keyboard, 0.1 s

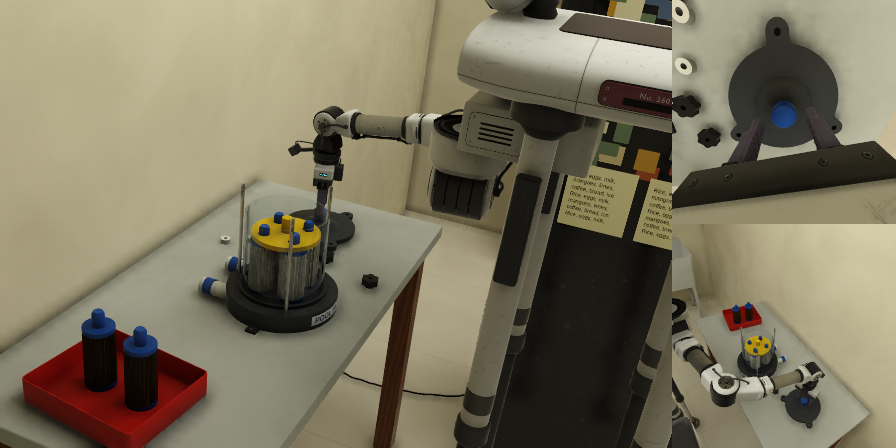R 39 804 1773, -1 100 2, 9 -2 100, 58. Base. Camera 880, 4 43 90, 100 -9 0

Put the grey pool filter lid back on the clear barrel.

> f8
